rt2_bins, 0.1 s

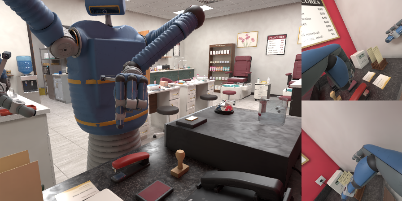R 450 -646 242, 93 23 -30, 27 -96 10, 154, tips 26 -17 196, 37 167 199, 7 168 200, -22 168 194. L 539 -341 173, 37 -45 -81, -70 44 -57, 0, tips 37 -70 129, 32 -77 198, 11 -70 120, -19 -64 107. Camera 988 -676 355, -68 70 -21, 72 69 -2

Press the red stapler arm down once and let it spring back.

0 128 128 128 128 128 128 0 128 128 128 128 128 128 128 128 128 128 128 128 124 134 138 128 128 128 255 128 128 128 128 128 128 128 128 128 128 128 128
